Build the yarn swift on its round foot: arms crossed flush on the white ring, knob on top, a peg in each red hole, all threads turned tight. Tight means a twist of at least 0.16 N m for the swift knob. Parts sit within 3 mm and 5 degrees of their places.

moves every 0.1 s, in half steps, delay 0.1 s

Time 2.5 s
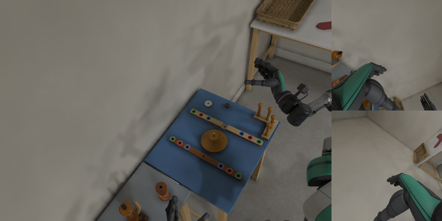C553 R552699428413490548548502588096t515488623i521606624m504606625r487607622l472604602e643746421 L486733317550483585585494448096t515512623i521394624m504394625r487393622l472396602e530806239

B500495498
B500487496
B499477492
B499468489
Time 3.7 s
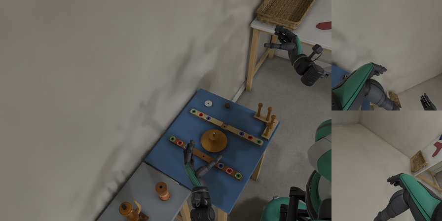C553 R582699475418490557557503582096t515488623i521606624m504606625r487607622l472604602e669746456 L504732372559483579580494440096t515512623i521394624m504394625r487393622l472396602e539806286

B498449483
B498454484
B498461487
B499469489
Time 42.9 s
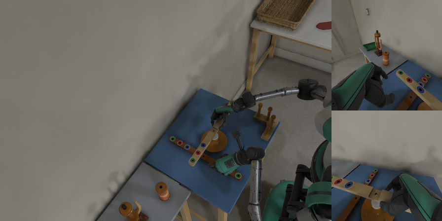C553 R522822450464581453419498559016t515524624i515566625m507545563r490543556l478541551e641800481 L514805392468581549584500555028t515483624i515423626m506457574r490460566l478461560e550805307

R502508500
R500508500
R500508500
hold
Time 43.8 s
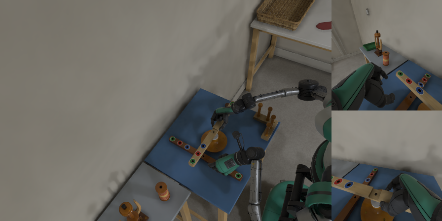C553 R522825450464581453419498559016t515524624i515566625m507545563r490543556l478541551e641801480 L514805392468581549584500555028t515483624i515423626m506457574r490460566l478461560e550805307

R500526500
R500524500
R500520500
R500510498
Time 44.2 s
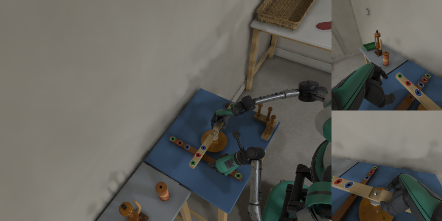C553 R522830450464581454419498559016t515524624i515566625m507545563r490543556l478541551e642803479 L514805392468581549584500555028t515483624i515423626m506457574r490460566l478461560e550805307

hold
hold
hold
R500500500503500497500t500507499i501494499 L491488504500498500500
R500500498508500493500t499500500i500499500 L481474510500494500500
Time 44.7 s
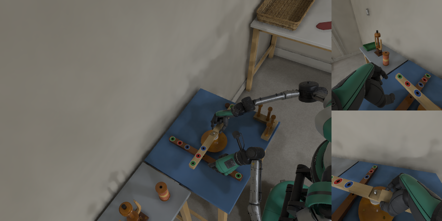C553 R522831450464581453419498559016t515524624i515566625m507545563r490543556l478541551e642803479 L515805392468581549584500555028t515483624i515423626m506457574r490460566l478461560e550805307

R498498498512500490500t500499500i500501500 L463450520500490500500
R498498498512500490500t500498500i500501500 L450440534500488500500
R498494498510500490500t500498500i500502500 L442456557500484500500
R500492498510500494500t500498500i500503500 L453490574500482500500e485472587
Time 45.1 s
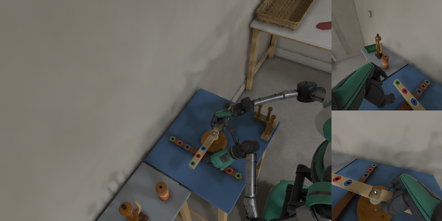C553 R522831450469586459419499559019t515522624i515568625m507545563r490543556l478541551e639802479 L508797395465581547580500560028t515483624i515423626m506457574r490460566l478461560e546801315

R500486498511494496500t500494500i500507500m500499504r500500503l500500502 L488540563500480500500e502498566
R500482500514486501500t500496500i500507500m500498507r500499504l500499503 L524580540500480502500e512516531
R498472498518476502500m500499509r500498507l501498506 L549604519502482502500e500498500
R500466498522470503500l500499504 L554606508502484500500e485474486
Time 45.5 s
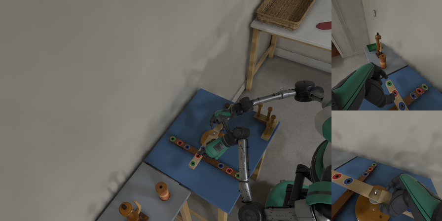C553 R522829450473590465417496556026t515518625i515574625m507543566r490542558l478541552e637801479 L504803407460582541572500570028t515483624i515423626m506457574r490460566l478461560e546800328

R503464505524468503500m500501504r499500504 L553604499500484498500e483470492
R509468516526468504500m499501503r500500502l500500502 L551604501498486498500e494486507
R515470532526466504500r500500502 L533598507498488498500e506506518
R521474544526466504500m500500501l500500502 L511590517500490498500e515522524
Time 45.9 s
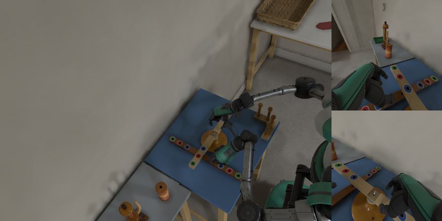C553 R523823451477594475407487535028t515517624i515576625m506544573r490541564l478540557e637796482 L514824408455581537563500577028t515483624i515423626m506457574r490460566l478461560e543795328

R524474550525468506500r500499502 L494568517e514522521
R524476550523468505500l500500501 L487542513500498500500
R524476550524466503500 L490518508
R524476550526466504500l501499501
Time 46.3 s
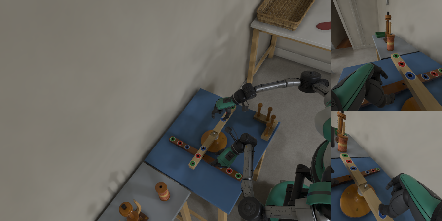C553 R527818461478597487403480510028t515517624i515576625m506544574r490540566l478540559e643790486 L514839411453582534559500580028t515483624i515423626m506457574r490460566l478461560e546799332

R526476551526468504500
R526476551526468504500e526472512
R526476551526466504500
R525478553526466504500 L500500498
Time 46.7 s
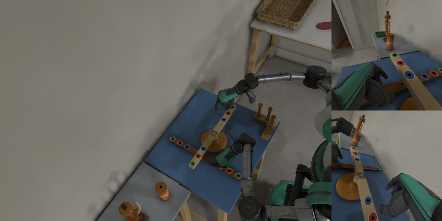C553 R532814472478597500404478484028t515517624i515576625m506544574r490540566l479539560e649785489 L514839411453582534560500580028t515483624i515423626m506457574r490460566l478461560e546799332

R526478551526466504500
R525476553526468504500
R526476551526468504500
R526478551526466504500
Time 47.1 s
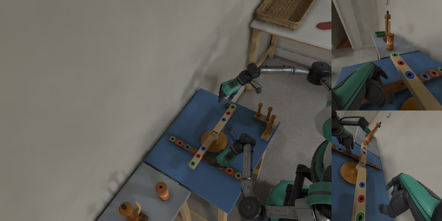C553 R537809483474596512411481459028t515517624i515576625m506544574r490540566l479539560e653782490 L514839411453582534560500580028t515483624i515423626m506457574r490460566l478461560e546799332

R526478551526466504500
R524480550524468503500
R521482544522474503500
R515486532516480503500
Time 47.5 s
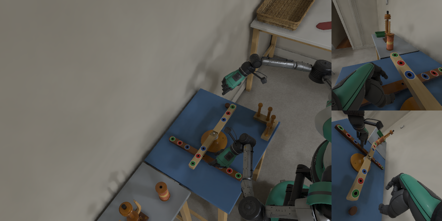C553 R542805494468592522423488437028t515517624i515576625m506544574r490540566l479539560e655780490 L514839411453582534560500580028t515483624i515423626m506457574r490460566l478461560e546799332

R509492516510488502500
hold
R500500500
hold
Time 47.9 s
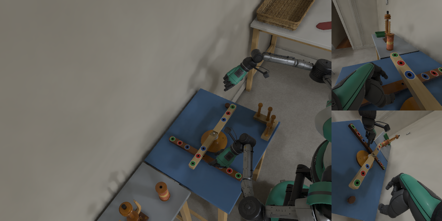C553 R544803499464590526430492429028t515517624i515576625m506544574r490540566l479539560e656779491 L514839411453582534560500580028t515483624i515423626m506457574r490460566l478461560e546799332

hold
hold
L495510505t500498500i500503500
L488520508t500493499i500507499m500500499r500500499l501500499
L481530510t500498500i500502500m500499500r500500499l501500500
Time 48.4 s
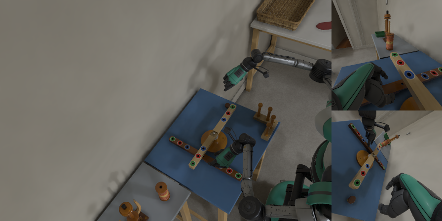C553 R544803499464590526430492429028t515517624i515576625m506544574r490540566l479539560e656779491 L513841412453582534560500580027t515482624i515425626m506457574r490460566l478461560e546799332

L479532512t500493499i500507499m500500499l500500499
L483530513t500501500i500498500m500500501r500500501l500500501
L487524512t500499500i500502500
L492514507t500498501i500503501
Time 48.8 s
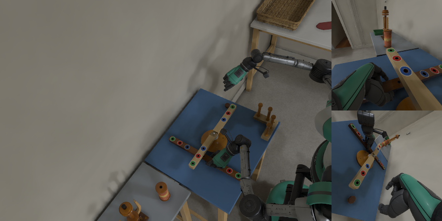C553 R544803499464590526430492429028t515517624i515576625m506544574r490540566l479539560e656779491 L509847414454582534559500580020t515478624i515429625m506457574r490460566l479461559e548801335

L495508503i500504500
Lt500496500i500505500
Lt500495500i500501500
Lt500495500
L498506500502500500500t500495499i500506498m500500499r500500499l500500499
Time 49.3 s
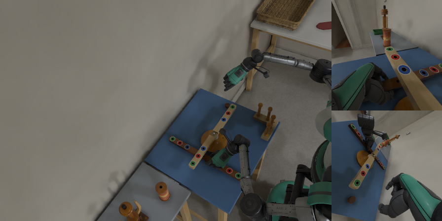C553 R544803499464590526430492429028t515517624i515576625m506544574r490540566l479539560e656779491 L509848415454582534559501580016t515475625i515430626m506457574r490460566l479461560e548801336

Lt500491498i501512497m500500497r500500497l500500497
L495502495t501486496i502517496l501500497
L489494483i502515496m500500497r500500497
L478486462t501484496m500500497r500500497l501499497e484488462
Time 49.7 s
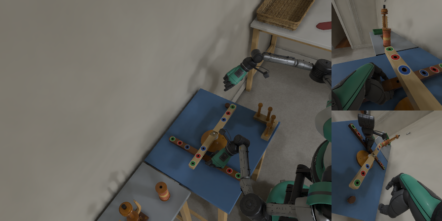C553 R544803499464590526430492429028t515517624i515576625m506544574r490540566l479539560e656779491 L508848414454582534560500580015t515475625i515433625m507457572r490460564l479461557e548801336

L466478441t501486496i501511497m500500497r500500497e480482442
L456476423t501488497i501510498m500500497r500500497e480480424
L448476409m500500497r500500497l500500498e485480411
L446470402t501487497i502513497m500500497l500500498e488476405
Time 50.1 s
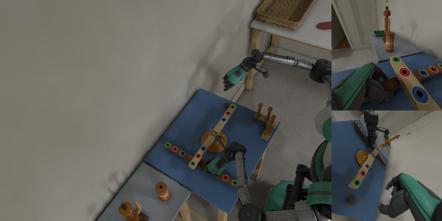C553 R544803499464590526430492429028t515517624i515576625m506544574r490540566l479539560e656779491 L501844402454582534559500580015t515474624i515432626m507456568r490460560l479460555e545799325

L447456406t501486496i502515496m500500497r500499497l500500498e491468410
L459432427t501485496i503515496m500500497l500499498
L478406460
L505402505m500499498r499499499
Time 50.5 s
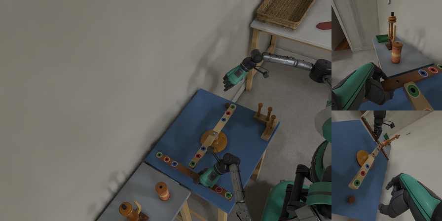C553 R544803499464590526430492429028t515517624i515576625m506544574r490540566l479539560e656779491 L491834385454582535560500580014t515474624i515432626m507456564r490459557l479459552e543793307

L532420550l500499499e485478548
L551448583498500500500e486488581
L560472597r500499499e493498597
L564492600e504508603
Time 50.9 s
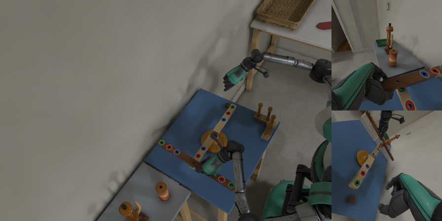C553 R544803499464590526430492429028t515517624i515576625m506544574r490540566l479539560e656779491 L498820396454582534560500580015t515474624i516432626m507455563r490459557l478458551e540788314

L566498601e512508603
L566498601e518498604
L566498601e518480602
L562498598e523470599
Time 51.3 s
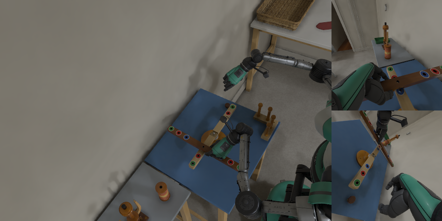C553 R544803499464590526430492429028t515517624i515576625m506544574r490540566l479539560e656779491 L511819416454582534559500580015t515474624i516432626m507455563r490458556l478458551e542789335

L559502593e530476595
L554504581e537488584
L545508565e534492567
L529512543e523488544
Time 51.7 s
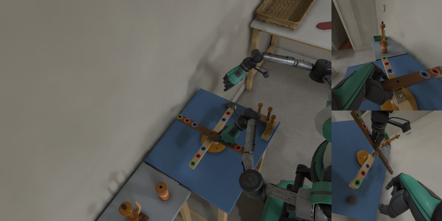C553 R544803499464590526430492429028t515517624i515576625m506544574r490540566l479539560e656779491 L522820434454582533559501581015t515474624i516432626m507455563r490458556l478458551e548784354

L515522524e513490523
L505522507
hold
L500502498
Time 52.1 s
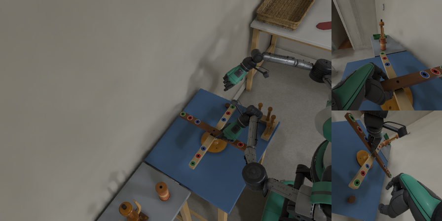C553 R544803499464590526430492429028t515517624i515576625m506544574r490540566l479539560e656779491 L525824439454582534559500580015t515474624i516432626m507455563r490458556l478458551e552783361

hold
Lt503485496r500499500
hold
hold
hold
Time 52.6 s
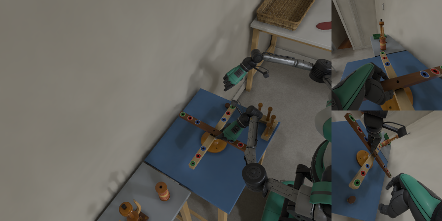C553 R544803499464590526430492429028t515517624i515576625m506544574r490540566l479539560e656779491 L525824439454582534560500580015t515474624i516432626m507455563r490457556l478458551e552783360

hold
L500496498
hold
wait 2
L502500498499498504500
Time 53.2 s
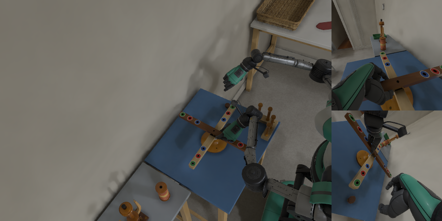C553 R544803499464590526430492429028t515517624i515576625m506544574r490540566l479539560e656779491 L525824439454582534560500580015t515474624i516432626m507455563r490457556l478458551e552783360

L500502498499494506500
L500506500
L500508500
L502508498
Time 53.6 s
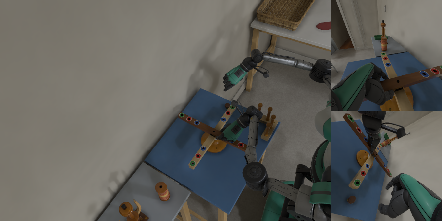C553 R544803499464590526430492429028t515517624i515576625m506544574r490540566l479539560e656779491 L525825438451581532557502582015t515474624i516432626m507455563r490457556l478458551e553784361

L502506498
hold
L500500500
hold
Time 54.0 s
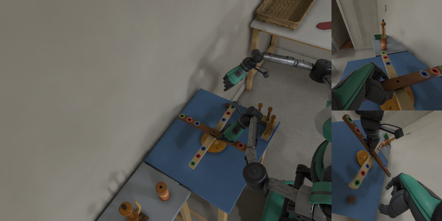C553 R544803499464590526430492429028t515517624i515576625m506544574r490540566l479539560e656779491 L525826438451581532557502582015t515474624i516432626m507455563r490457556l478458551e553784361

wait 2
L502504498
L504510499
L502510498
L498504498500502500500
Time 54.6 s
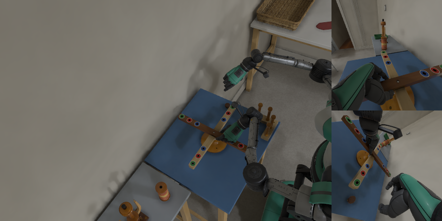C553 R544803499464590526430492429028t515517624i515576625m506544574r490540566l479539560e656779491 L525828438451581532557502582015t516474624i516432626m507455563r490457556l478458551e553785361

L497500497
L497500497
L498500500
L502500500
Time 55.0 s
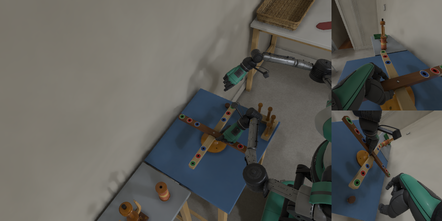C553 R544803499464590526430492429028t515517624i515576625m506544574r490540566l479539560e656779491 L525828438452581532558502581015t516474624i516432626m507455563r490457556l478458551e553785361

L504500501
L506500501
L502500500
L500500498
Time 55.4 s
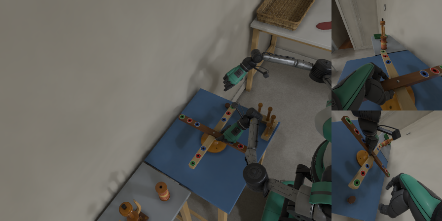C553 R544803499464590526430492429028t515517624i515576625m506544574r490540566l479539560e656779491 L525829438452581532558502581015t516474624i516432626m507455563r490457556l478458551e553786361

L497500497
L497500497
L498502498
L502504498
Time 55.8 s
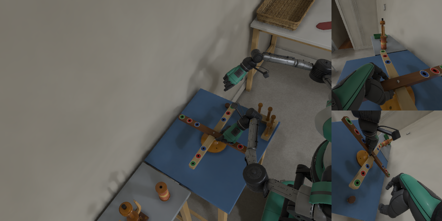C553 R544803499464590526430492429028t515517624i515576625m506544574r490540566l479539560e656779491 L525829438452581532558502581015t516474624i516432626m507455563r490457556l478458551e553786361

L502506500
L502508500
hold
hold
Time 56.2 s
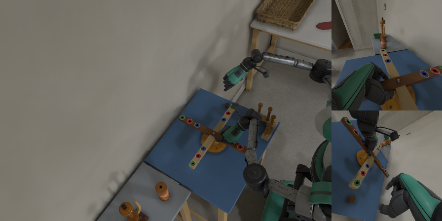C553 R544803499464590526430492429028t515517624i515576625m506544574r490540566l479539560e656779491 L525831438452581532558502581015t516474624i516432626m507455563r490457556l478458551e553787361

hold
Rt500499500i500501500m500500501
Rt500493501i502509502m499501512
Rt500483501i504516501m498510532
Rt500476499i507524499m499539546
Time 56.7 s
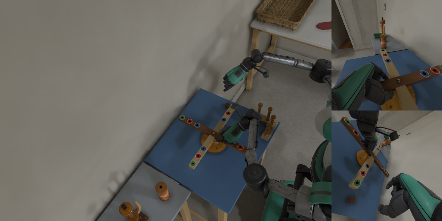C553 R544803499464590526430492429034t515514625i516582627m506543581r490540566l479539560e656779491 L525831438452581532558502581015t516474624i516432626m507455563r490457556l478458551e553787361

Rt501477498i506520498m501559538
Ri505513498m502545519
Rm502529503
Rm500511499
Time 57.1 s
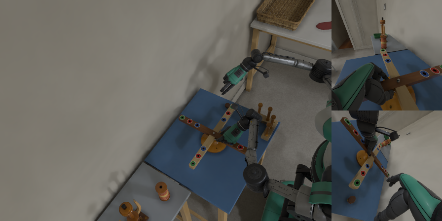C553 R544803499464590526430492429096t516489623i523605625m506598626r490540566l479539560e656779491 L525831438452581532558502581015t516474624i516432626m507455563r490457556l478458551e553787361

hold
hold
Rm500501500
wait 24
Lt502486497i501516495
hold
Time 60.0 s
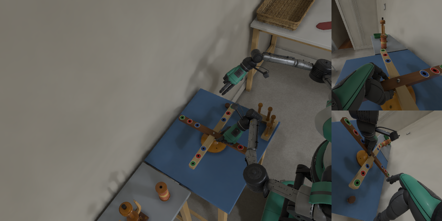C553 R544803499464590526430492429096t516488623i523605624m506606625r490540566l479539560e656779491 L525831438452581532558502581015t516474624i516432626m507455563r490457556l478458551e553787361

Rt499502501i500498501m500499500 Lt502487497i502515496
R500500498498500498500t499511501i500492501m500494500 L500500500498500498500t501493499i502506499
R500504500t499517501i500489501m500488500 L500498500495500495500t500499500i501499501
R500510500497500495500i500490500m500488500 L498498502494500490500t499500499i500498500
